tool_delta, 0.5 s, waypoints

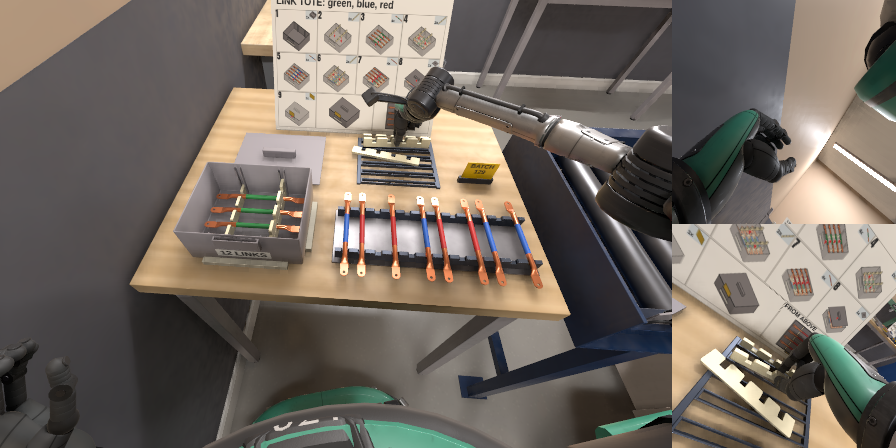R 160 449 596, 0 100 8, 7 -8 99, 0, tips 15 38 124, 17 54 126, 7 43 65, -10 41 58, -21 39 53. L -269 288 47, 33 -61 71, 89 46 -2, 21, tips 15 -29 124, 21 -64 126, 4 -65 125, -12 -65 122, -28 -67 110. Base. Head -10 49. Camera 481, 1 81 59, 100 -1 0

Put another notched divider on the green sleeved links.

R509494479500501495500t501510497i501490497m500500500r500500499l501499501 L500500500t500500500l500500500
